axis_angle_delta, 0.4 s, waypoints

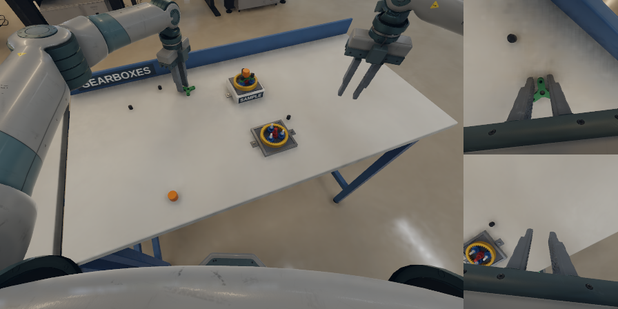R 628 -339 137, 0 0 -100, -31 -95 0, 32. L 791 211 15, 0 0 -100, 92 -39 0, 26. Base. Camera 127 1 564, 54 1 -84, 2 -100 0

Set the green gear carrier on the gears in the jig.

right position: 0.0 0.0 0.0; rotation: -0.28 0.14 0.95 0.9; gripper: 3.3
left position: 0.0 0.0 -0.2; rotation: -0.27 -0.35 -0.90 0.5; gripper: 0.0
base: 0.0 0.0 0.0
